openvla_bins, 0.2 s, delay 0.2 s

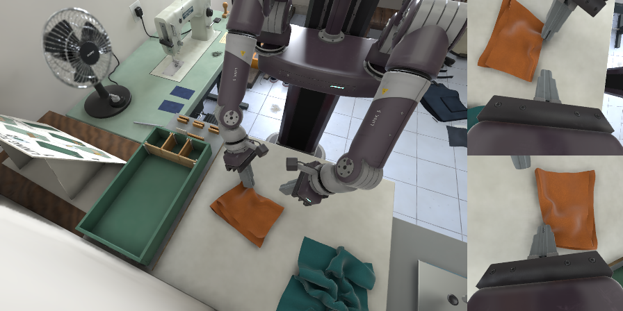R 45 82 692, 26 84 48, -55 54 -64, 1. L 145 94 633, -42 29 86, 45 -76 47, 0. Base. Camera 657, -4 -54 -84

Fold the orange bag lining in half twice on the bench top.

128 128 128 128 128 128 0 122 138 133 126 133 129 0 128 128 128
